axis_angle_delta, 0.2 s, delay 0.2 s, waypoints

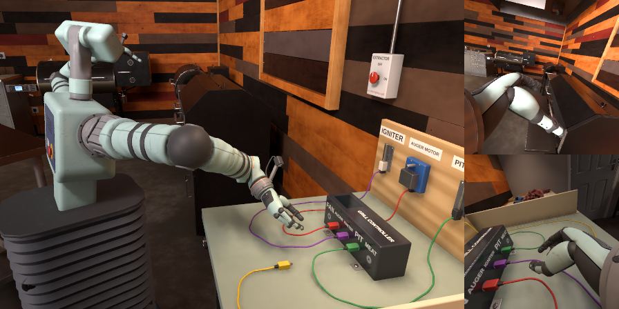R 422 -594 79, 60 -57 -57, -72 -69 -6, 12, tips 13 23 104, 12 59 105, 6 36 60. L 389 457 433, 86 6 -50, -4 -98 -18, 81, tips 13 10 103, 18 -89 104, 3 -89 105. Base. Camera -114 -1074 527, 53 77 -35, 83 -56 -1

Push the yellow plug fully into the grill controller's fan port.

right position: -4.8 0.2 -0.4; rotation: -0.60 -0.69 -0.40 1.3; gripper: 1.4; thumb: 0.0 -0.1 0.0; index: 0.0 -0.1 0.0; middle: 0.0 0.0 0.2
left position: 0.1 0.0 0.0
base: 0.0 0.0 0.1
